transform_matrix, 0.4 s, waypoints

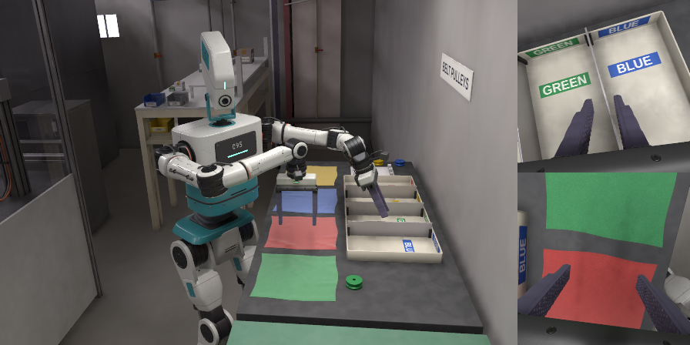R 450 -11 102, 2 -3 -100, -80 -61 0, 104. L 633 244 100, 37 20 -91, 48 -88 0, 33. Base. Camera 1429 -1098 844, -68 64 -36, 70 72 -5
right matrix: 0.606 -0.795 0.020 0.450 -0.795 -0.606 -0.027 -0.011 0.034 0.000 -0.999 0.102; gripper: 0.104
left matrix: 0.795 0.483 0.366 0.633 0.438 -0.876 0.204 0.244 0.419 -0.002 -0.908 0.100; gripper: 0.033
base: 0.000 0.000 0.000

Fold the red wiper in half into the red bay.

right matrix: 0.605 -0.796 0.021 0.448 -0.795 -0.606 -0.027 -0.003 0.034 0.000 -0.999 0.094; gripper: 0.094
left matrix: 0.899 0.222 0.378 0.572 0.202 -0.975 0.093 0.232 0.389 -0.007 -0.921 0.103; gripper: 0.039
